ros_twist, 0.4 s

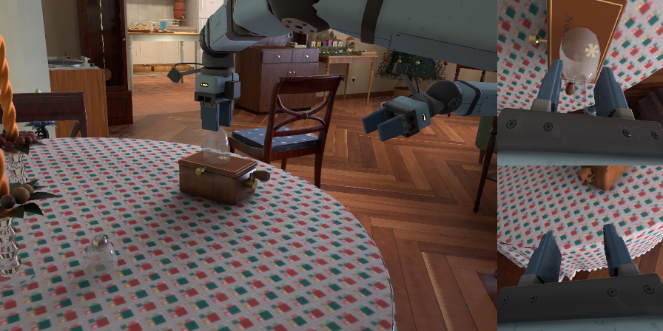R 567 157 924, 27 88 -38, 96 -29 1, 52. L 756 451 923, 0 0 -100, 47 -89 0, 40. Camera -41 901 1142, 78 -53 -33, -55 -84 4

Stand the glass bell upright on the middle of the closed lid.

right_twist: {linear: {x: 0.000, y: 0.000, z: 0.000}, angular: {x: 0.00, y: 0.00, z: 0.00}}
right_gripper: {position: 0.052}
left_twist: {linear: {x: 0.000, y: 0.000, z: 0.020}, angular: {x: 0.00, y: 0.00, z: 0.00}}
left_gripper: {position: 0.039}
